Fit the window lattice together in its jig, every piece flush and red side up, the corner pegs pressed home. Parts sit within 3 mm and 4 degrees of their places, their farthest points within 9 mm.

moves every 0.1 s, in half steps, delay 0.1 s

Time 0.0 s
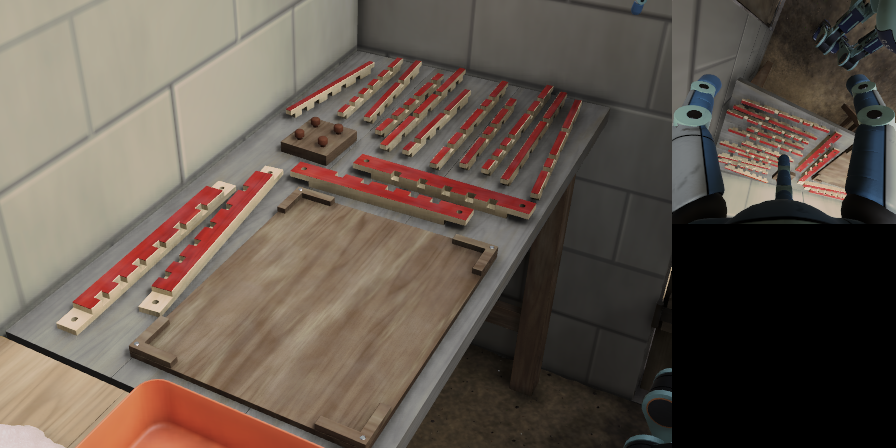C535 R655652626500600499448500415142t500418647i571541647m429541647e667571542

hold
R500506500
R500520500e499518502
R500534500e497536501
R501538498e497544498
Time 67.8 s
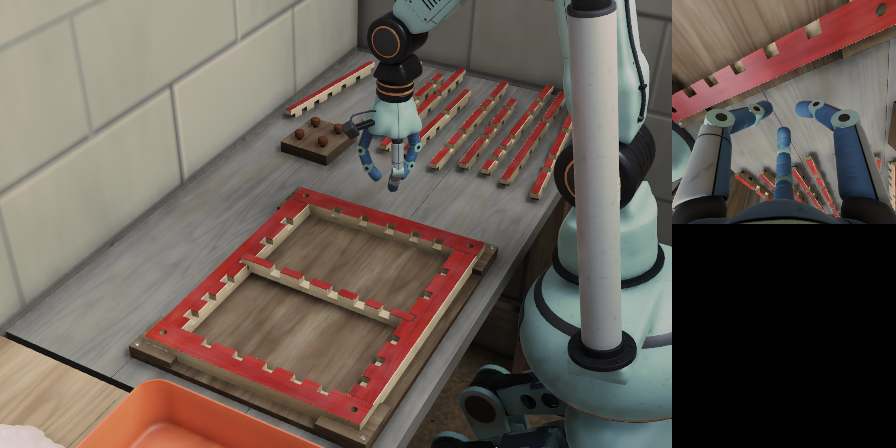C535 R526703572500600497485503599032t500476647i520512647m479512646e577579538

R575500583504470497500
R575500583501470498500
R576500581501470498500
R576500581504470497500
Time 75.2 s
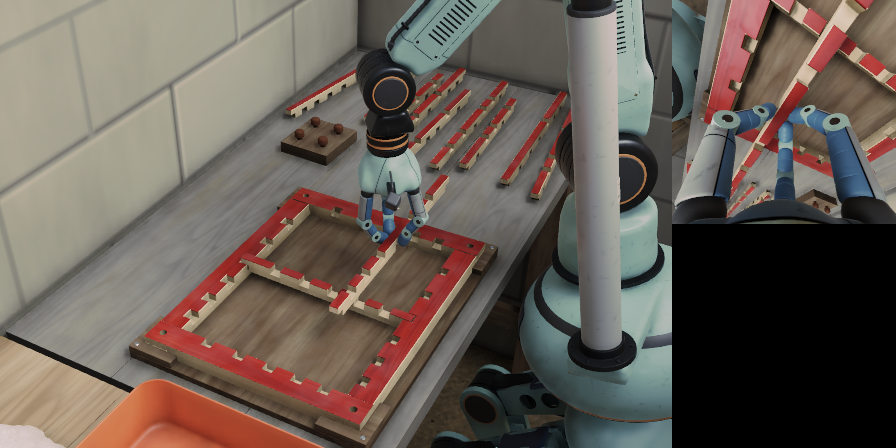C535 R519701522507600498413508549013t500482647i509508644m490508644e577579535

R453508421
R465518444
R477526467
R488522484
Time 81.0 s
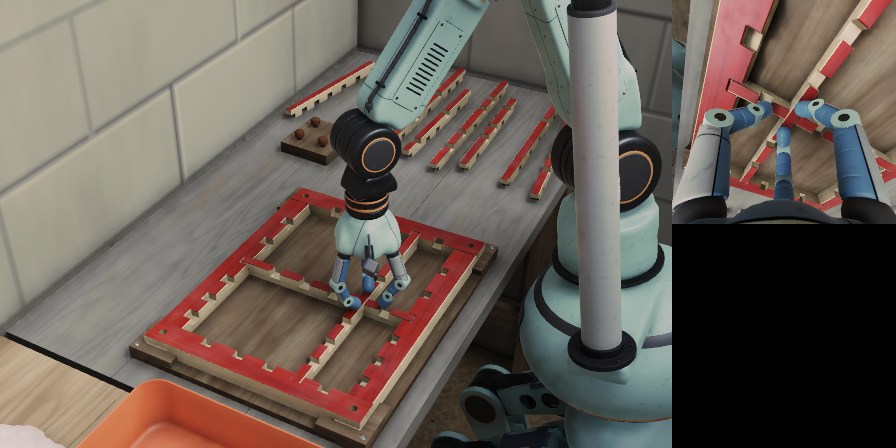C535 R511711502504600498413505549031t500476646i520511646m480511646e561583529

Ri501501501
Ri501502501
R503512499m500503502
R503510499i501503502
R500504500m499503502
R499492502500500500500m499503502
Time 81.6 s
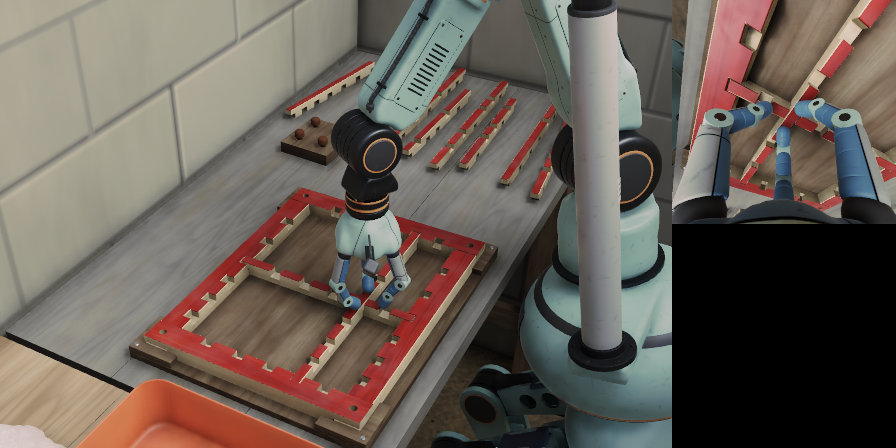C535 R511711502504600498413504549030t500476646i521511646m480511646e561583529

R500472509m499503502
R504454521m500501500
R511462554i500499499m500499499
R514480586
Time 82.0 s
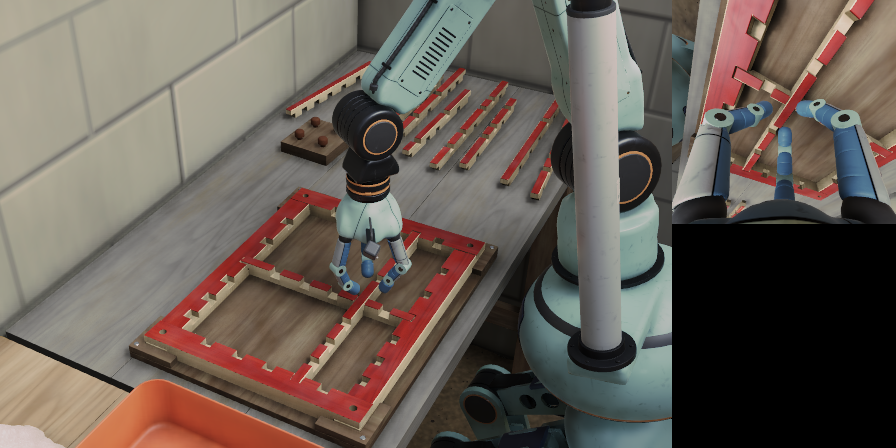C535 R512705506503600498413504549033t500476646i521513648m479513648e566581531

R516492603
R517498606
R518500607502502501500
R517500608
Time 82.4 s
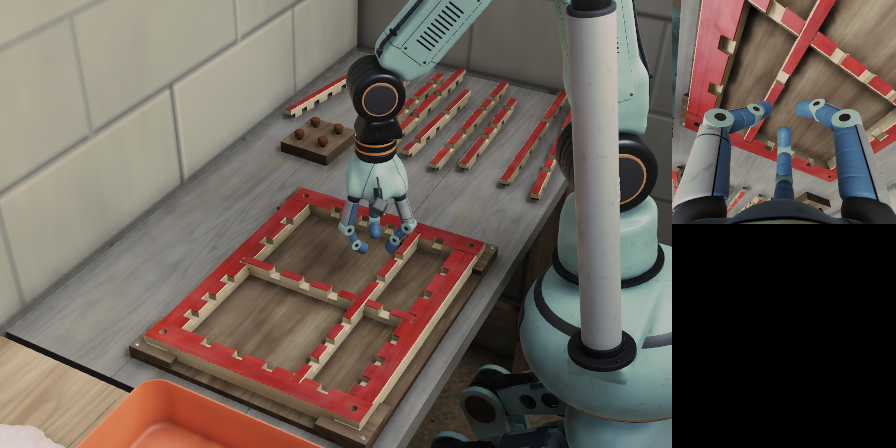C535 R515703525504600497413505549032t500476646i521512647m479512647e574579535

R517500608
R516500610
R515500609504500500500
R517500608
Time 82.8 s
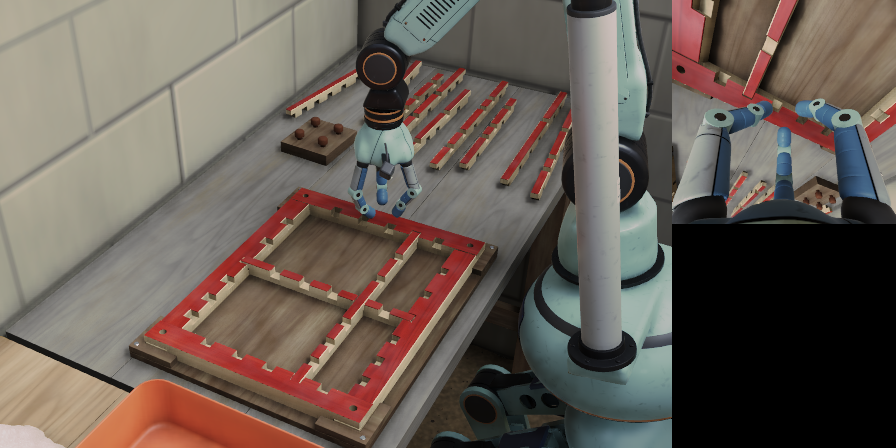C535 R519703548503600497414504550032t500476646i521512647m479512647e577579537

R516500610
R516502610
R517502608
R516500610
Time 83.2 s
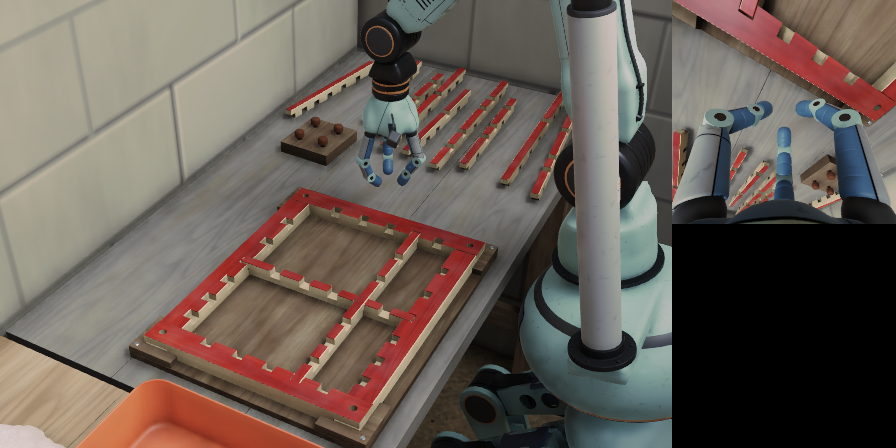C535 R524703574503600497414504550032t500476646i521512647m479512647e575580540

R516500607503502502500
R517502608
R516500610
R516500610
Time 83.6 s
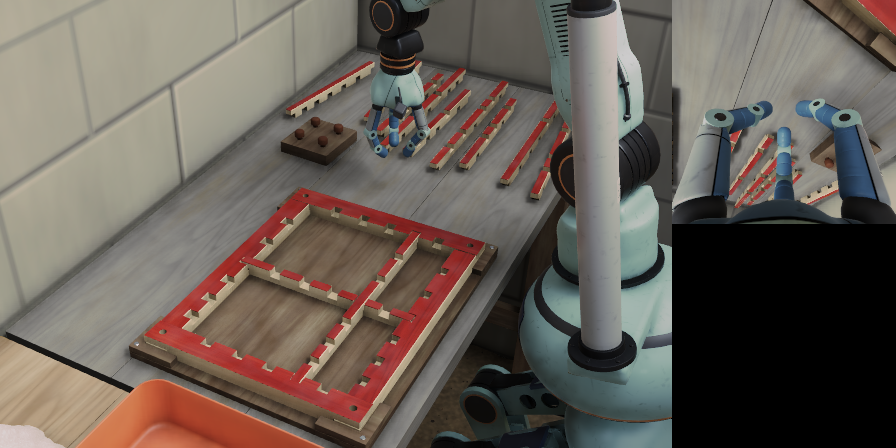C535 R528703597502600498414503551032t500476646i521512647m479512647e570582547

R516500610
R517502608
R517502608
R517500608503502499500
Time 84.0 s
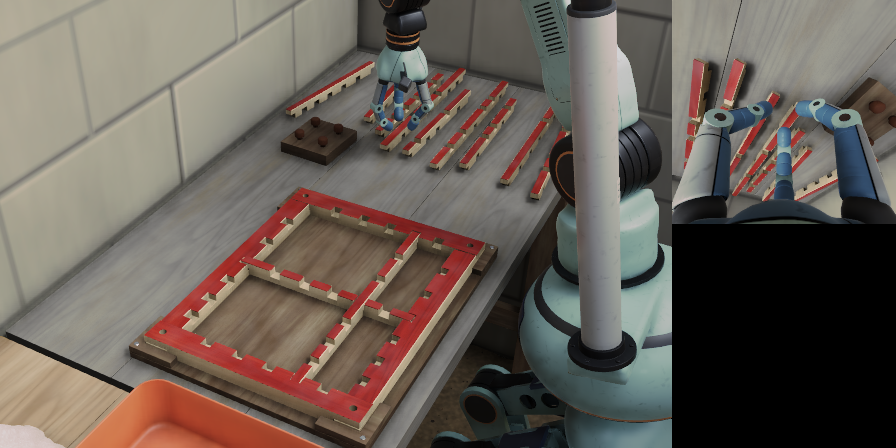C535 R532703621502600498414503551032t500476646i521512647m479512647e566588559

R517500606
R516500607
R517500608502500501500
R517502606
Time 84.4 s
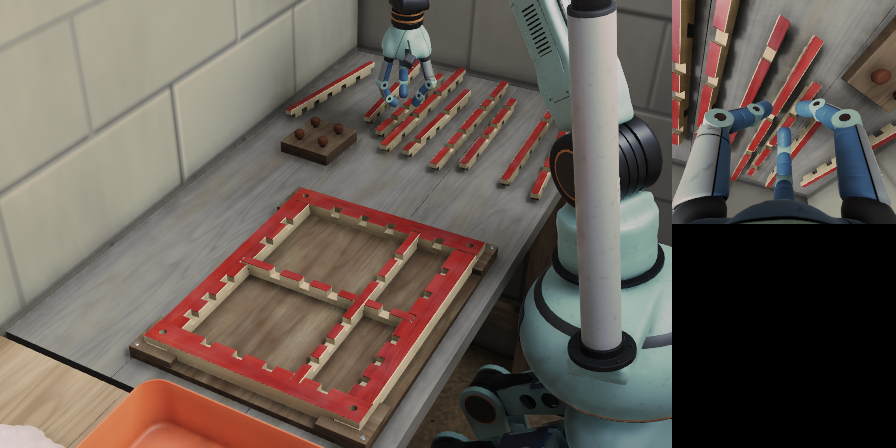C535 R535703644502600498414502552032t500476646i521512647m479512647e564596573

R515506596
R514514586
R509526558
R503536527
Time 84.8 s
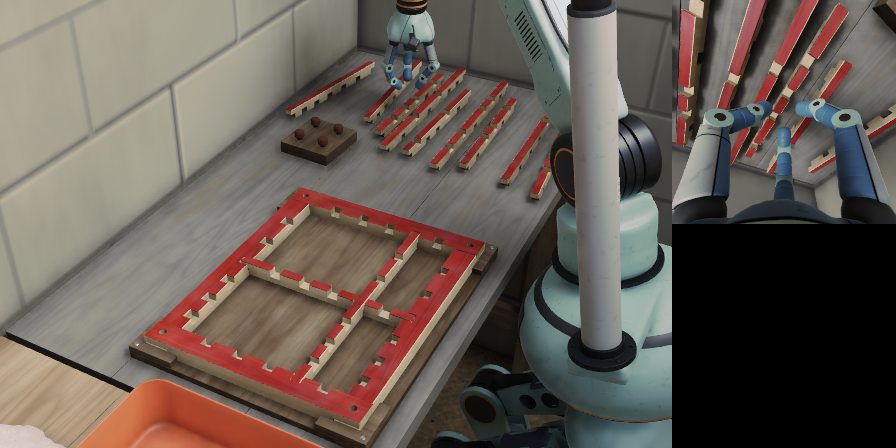C535 R539705664501600498415502552032t500476646i521512647m479512647e564607588

R501528510
R501516503
R500508500
hold
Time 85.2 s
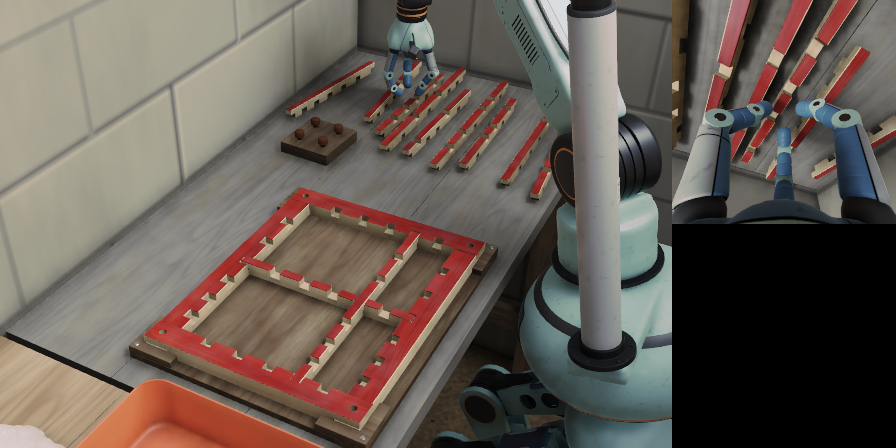C535 R539710666501600498414502552032t500476646i521512647m479512647e563611592

hold
hold
R497512501
R496524500
R496528500
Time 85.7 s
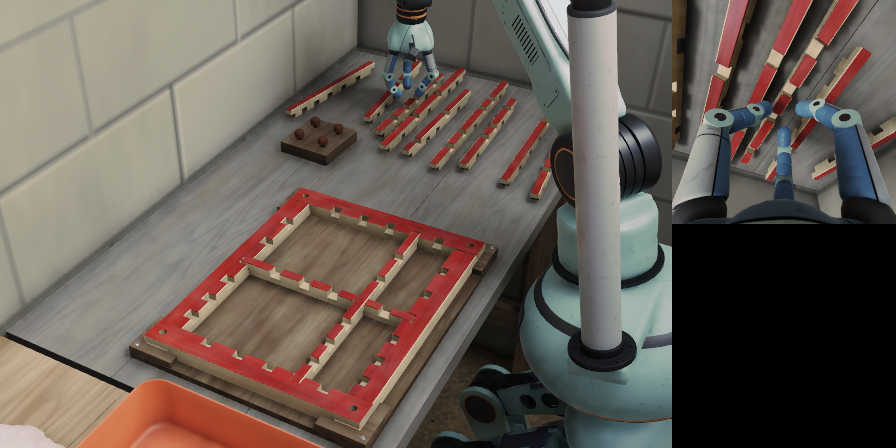C535 R539711666501600499414502552032t500476646i521512647m479512647e563611592

R497522501
R500516500
R500510500
R497504501
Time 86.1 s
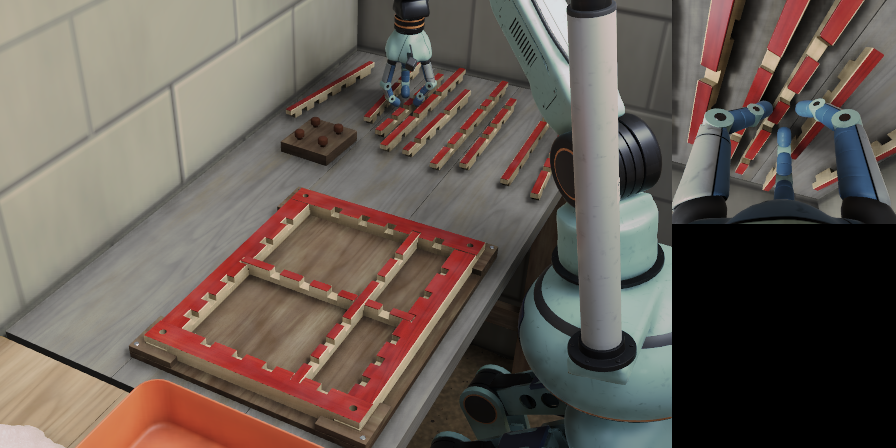C535 R538716666501600499414502552032t500476646i521512647m479512647e562614593

R494502503
R496506503
R500510500
R500508500
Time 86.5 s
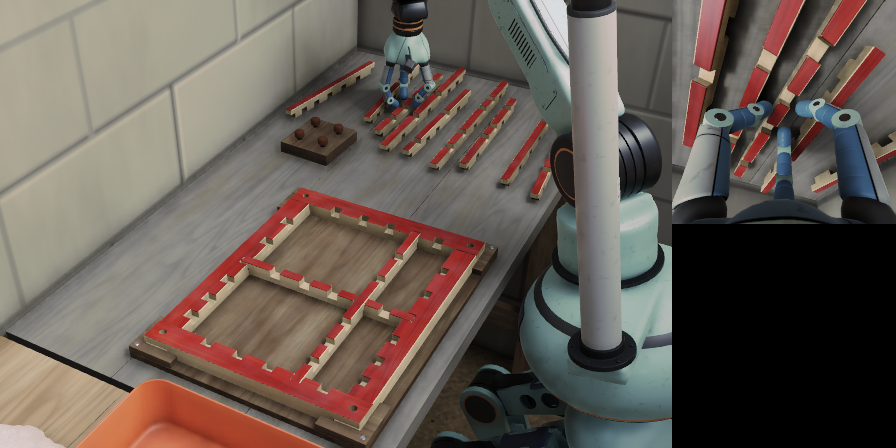C535 R538717666501600499414502552032t500476646i521512647m479512647e562615594

R500504500
hold
hold
Rt500505500i495497500m505497500
Rt500503500i498499499m502499499
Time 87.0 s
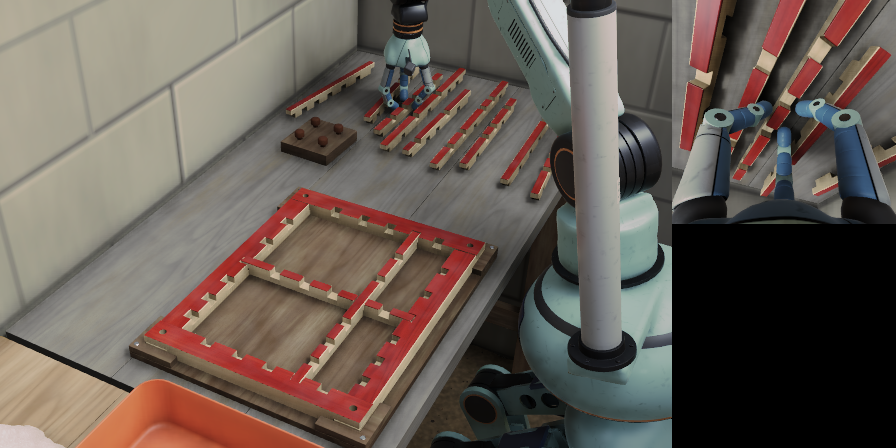C535 R538719666501600499414502552032t500476646i521512647m479512647e562615594

Rt500504499i494497498m506496498
Rt500504500i496498500m504497500
Ri498498501m503498501
Rt500499500i501500500m499500500
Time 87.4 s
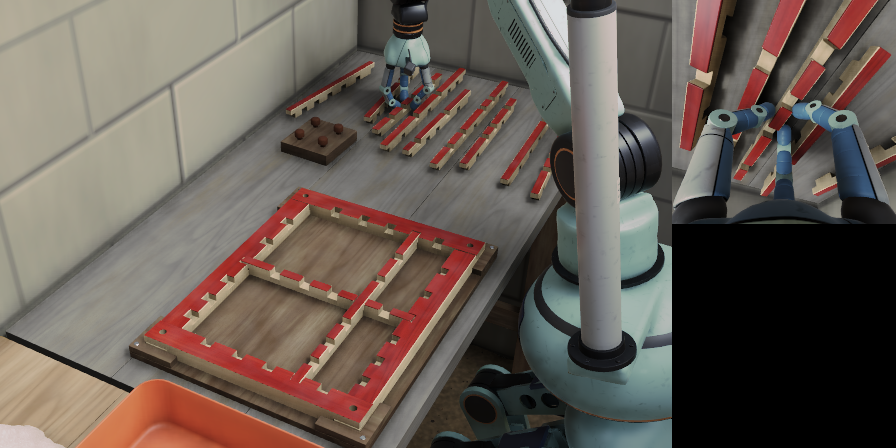C535 R538719666501600499414502552022t500480646i516510646m484510646e562615594

Rt500502498i497498498m503498498
Rt500506497i493496496m507496496
Ri494496497m506496497
hold
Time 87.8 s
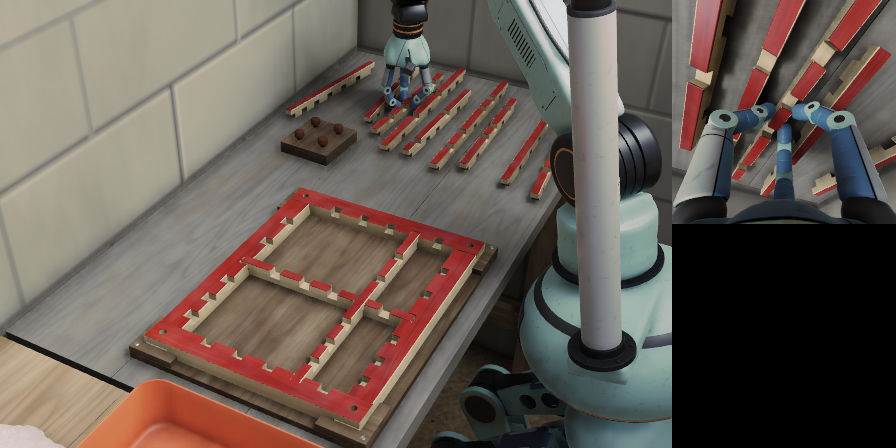C535 R538719666501600499414502552019t500481646i514509645m487509645e562615594

Rt500506498i496495498
hold
Rm503496498
R500494500
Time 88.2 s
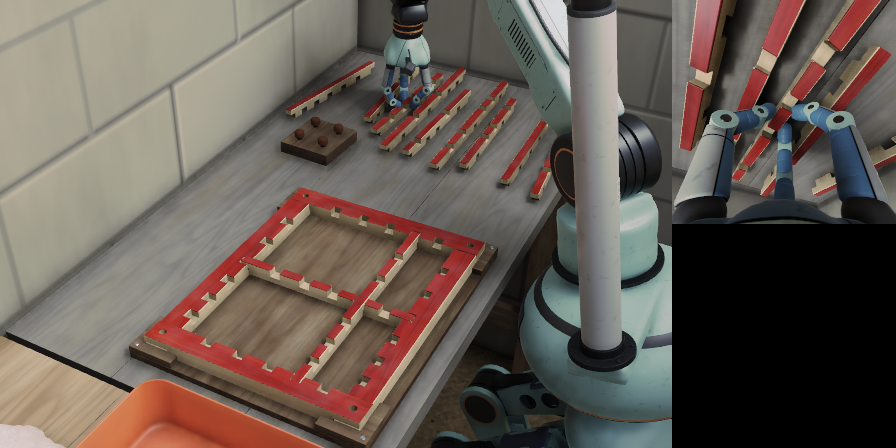C535 R538719666501600499414502552018t500482646i514509645m487509645e562615594

R500472500
R499446497
R495426481500504500500
R489420462500510500500
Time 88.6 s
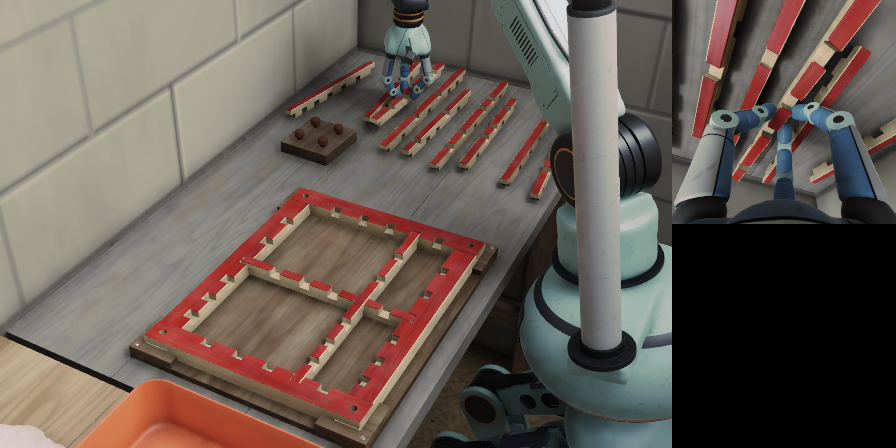C535 R538713666501600499414502552018t500481646i514509645m487508645e562612592

R480446434500516500500
R470476410500520500500
R465492398498524499500i496494497m502496498
R466498396498526499500
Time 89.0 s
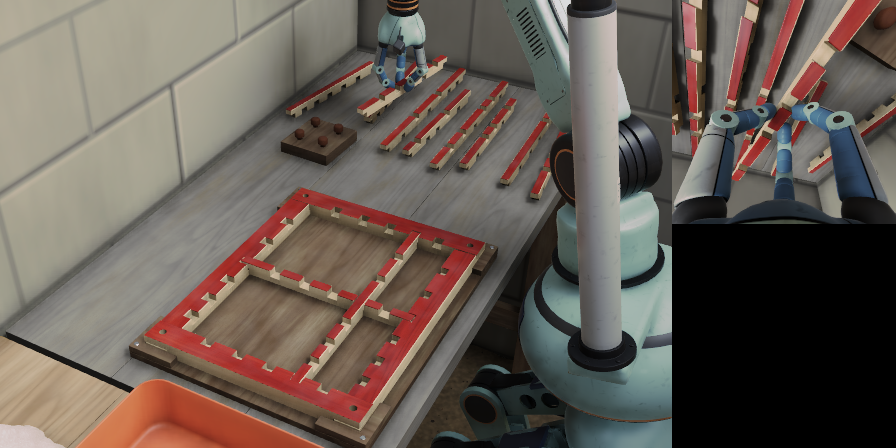C535 R532701650501600500422501563018t500481646i514509645m487508645e563601580

R468500397498524499500
R468500397497524501500
R466500396497526501500
R466500396498526499500
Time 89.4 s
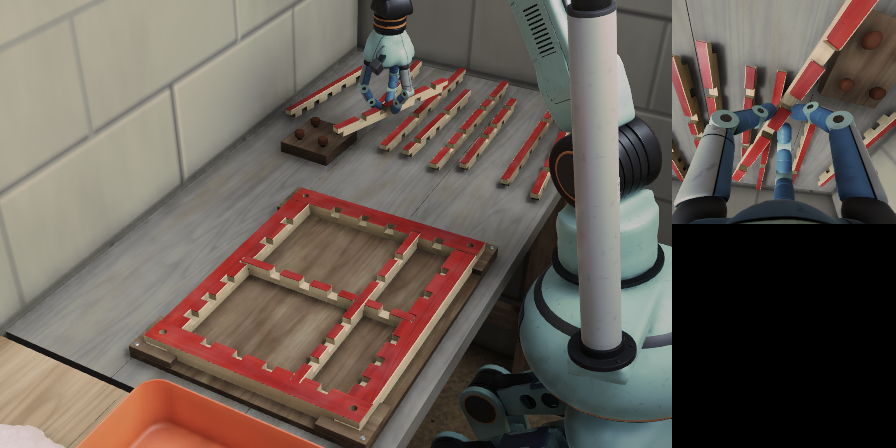C535 R526701631501600499433502574018t500481646i514508645m487508645e562592567

R466500396498524499500t500507497i497495498m501496499
R466500396497524501500
R466500396497524501500
R468500397497526501500
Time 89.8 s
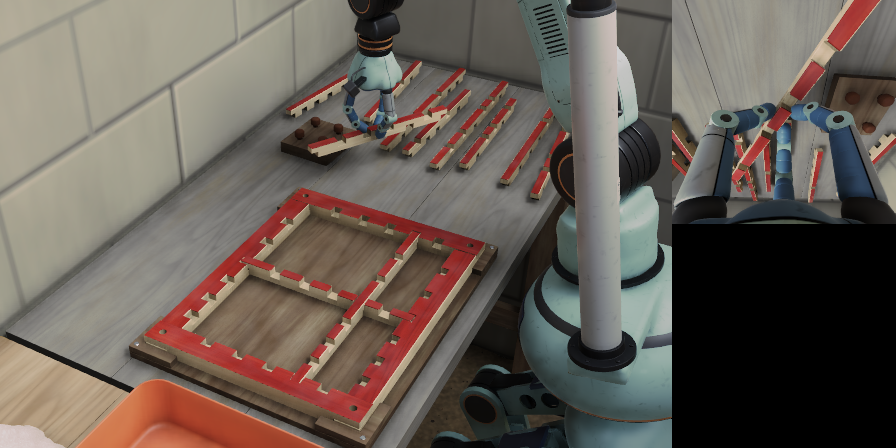C535 R517701605502600498450502587018t500481646i514508645m487508645e563587555

R466500396497526501500
R466500396497524501500
R466500396496524500500
R466500396496526500500
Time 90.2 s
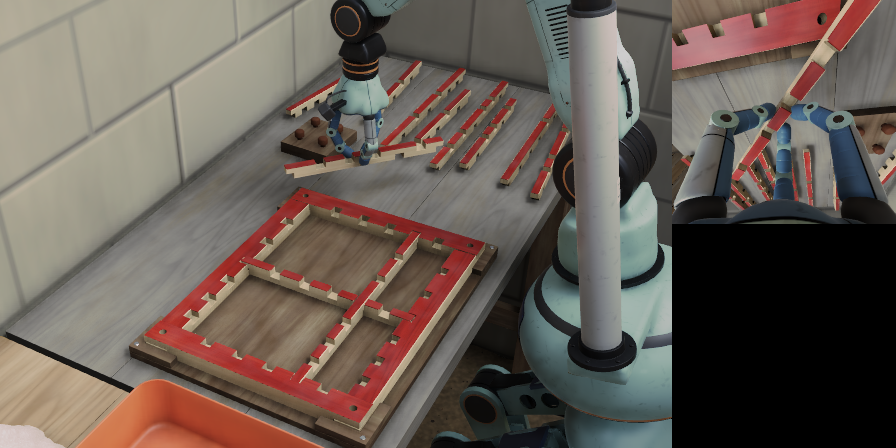C535 R510701583501600498467502595018t500481646i514508645m487508645e565584547

R465500398497526501500
R465500398497524501500
R466500396497524501500i498494498m500497500
R466500396497526501500
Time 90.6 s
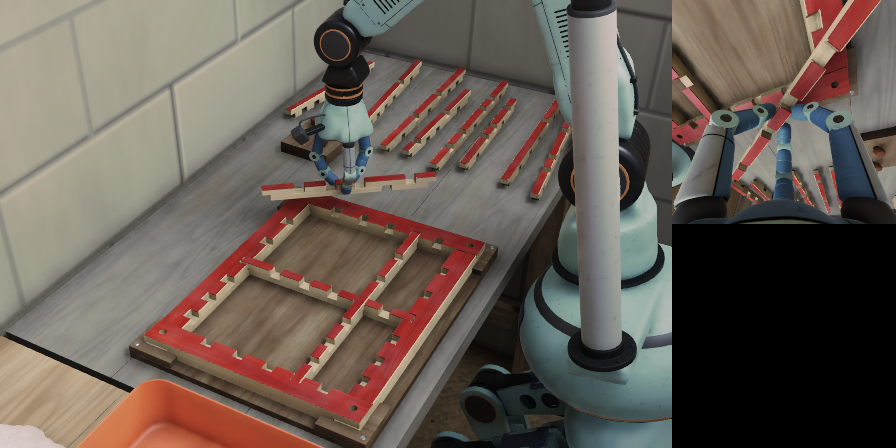C535 R503701560501600497486503599018t500481646i514508645m487508645e566583542

R466500396497526501500
R466500396496524500500
R465500395496524500500
R465500398497524501500
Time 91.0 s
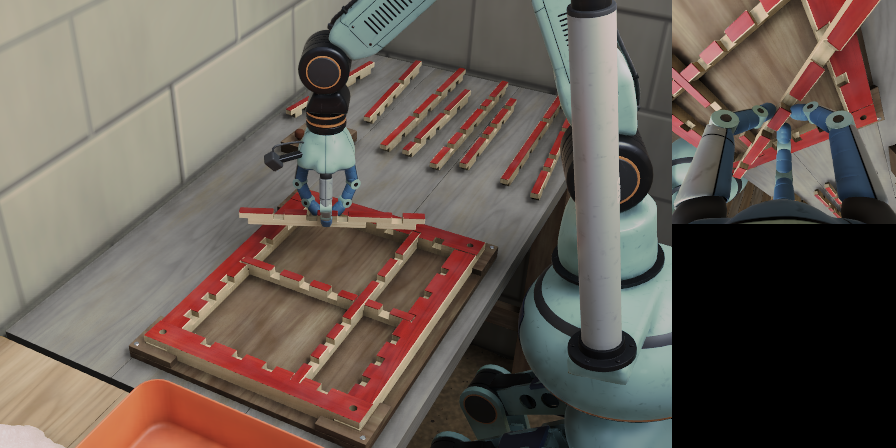C535 R495701538500600496504504600018t500481646i514508645m486508645e563583538

R466500396497526501500
R465498395497526501500
R466500396497524501500
R465500398497524501500
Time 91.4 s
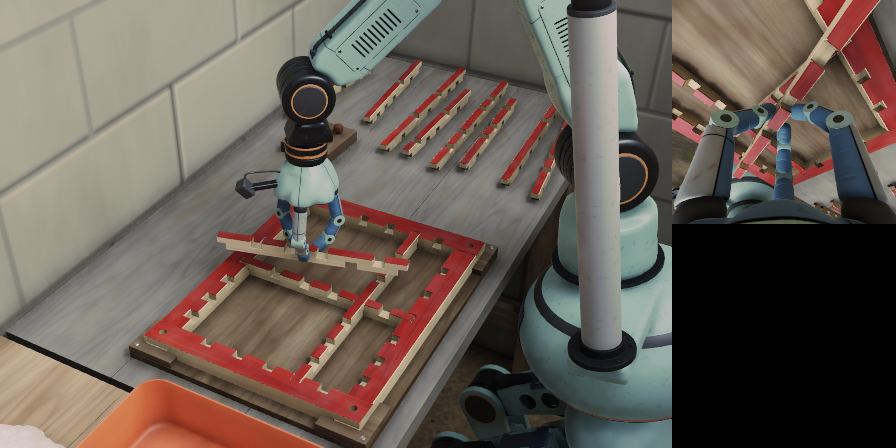C535 R488701516499600496523504597018t500481646i514508645m486508645e557585533

R466500396496526500500
R467502399496524500500
R469504405497522501500
R472506415497520501500
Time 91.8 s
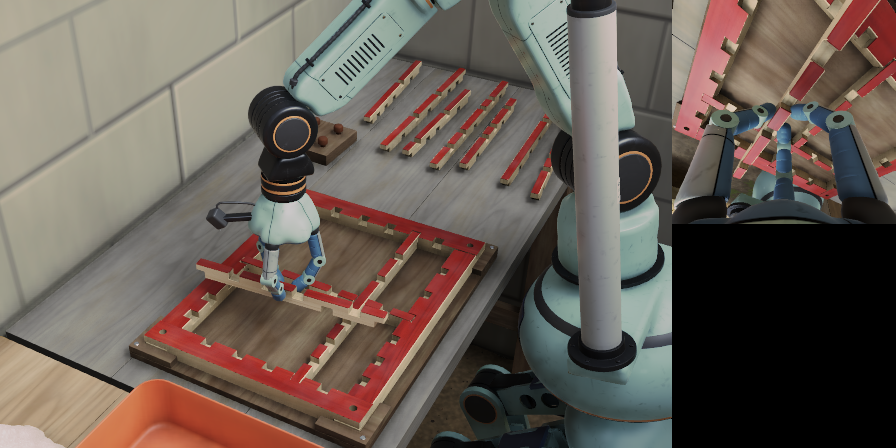C535 R480701493499600495540505591018t500481646i514508645m486508645e549589525

R481516439497514501500
R488524464500508500500
R494522485500504500500
R497514496
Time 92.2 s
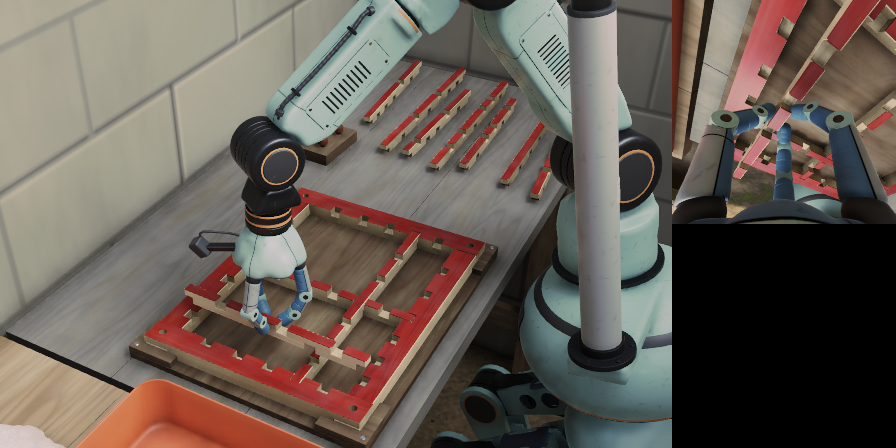C535 R476705482498600495549505587018t500481646i514508645m486508645e543593518

R500508500
R502504501
hold
hold
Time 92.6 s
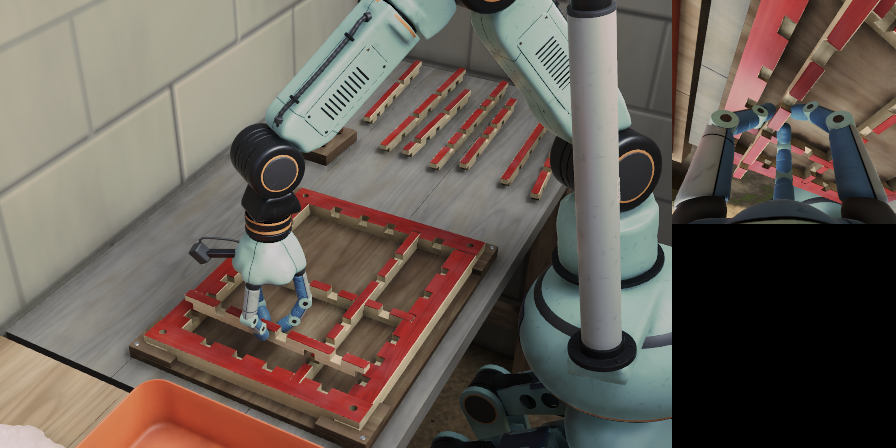C535 R476706482498600495549506587018t500481646i514508645m486508645e542594518

hold
R500504500
R499508502501498498500
R498510503502496497500
R497510501505496496500i498495499m500496499
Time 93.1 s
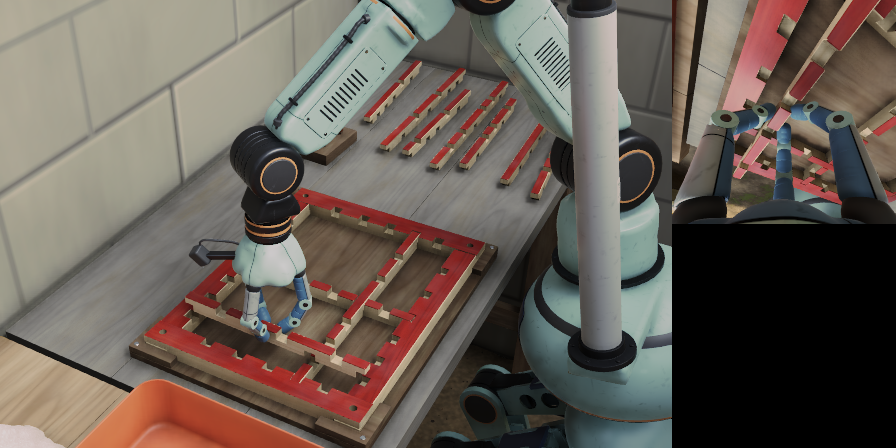C535 R476707482499600495549505587018t500481646i514508645m486508645e541595518

R498510499
R500510500
R502510501
R500512500
